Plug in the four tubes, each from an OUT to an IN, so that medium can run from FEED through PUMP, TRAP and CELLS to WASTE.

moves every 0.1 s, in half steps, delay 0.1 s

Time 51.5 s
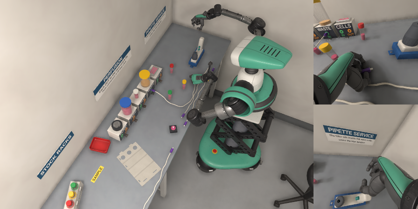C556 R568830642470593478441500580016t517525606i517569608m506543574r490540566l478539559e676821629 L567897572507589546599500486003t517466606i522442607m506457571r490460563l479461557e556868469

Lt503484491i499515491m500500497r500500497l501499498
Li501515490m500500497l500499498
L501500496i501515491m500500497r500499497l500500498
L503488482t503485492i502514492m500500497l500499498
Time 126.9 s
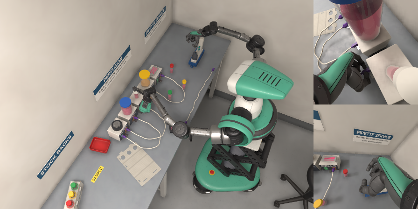C556 R555830597469593478441500581016t517525606i517569607m506543574r490540566l478539560e663819583 L469888504503586551541452578003t517466606i519442608m506455563r490457556l478459551e529838430

L494498505507498496500t504476484i505523482e497494497
L493498504512498493500t505471479i506527477m500499500
L490498505508498494500t506470478i507528476m500500499r500500499
L487496509498496499500l500500499
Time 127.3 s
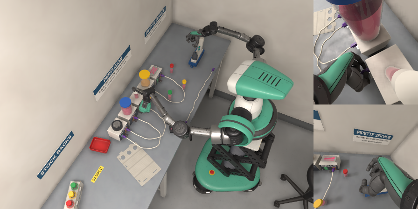C556 R555830597469593478441500581016t517525606i517569607m506543574r490540566l478539560e663819583 L469888505504584554539449577002t516465606i518441608m506455564r490457557l478458552e529837431

L484496512488496505500i507528475m500500499
L484496512483498509500
L482498511485500508500
L485498508500500500500
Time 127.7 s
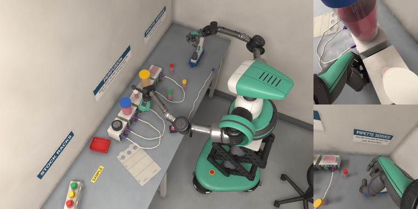C556 R556829597469593478441499581016t517525606i517569607m506543574r490540566l478539560e663819583 L468887506501588547538456581001t515463606i518440608m506455563r490457556l478458551e530835437

L486498506514500494500
L486498504514500494500
hold
hold
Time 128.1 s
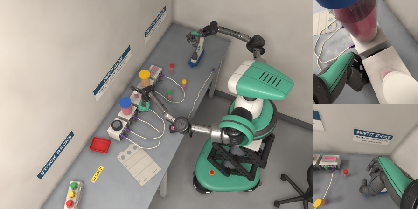C556 R556829597469593478441499581016t517525606i517569607m506543574r490540566l478539560e663819583 L467888506503585552537451579000t514462606i518439608m506455563r490457556l478458551e530835437

L486496506504502499500
hold
L485496508494500505500
L484496510482500511500
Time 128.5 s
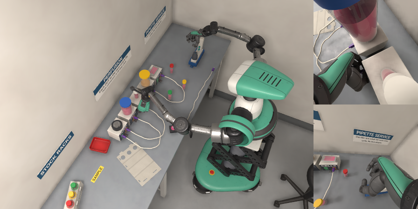C556 R556829597469593478441499581016t517525606i517569607m506543574r490540566l478539560e663819583 L467888506504585553537449578000t514462606i518439608m506455563r490457556l478458551e530836436

L485496508489502507500
L484496506504502499500
hold
hold
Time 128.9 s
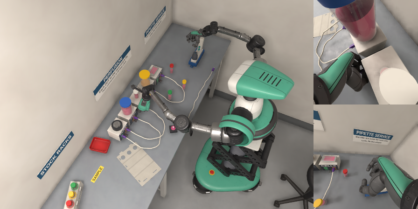C556 R556829597469593478441499581016t517525606i517569607m506543574r490540566l478539560e663819583 L467888507501587549537454581000t513462605i518439609m506455563r490457556l478458551e531835439

hold
hold
L496496499
L506496493502502501500
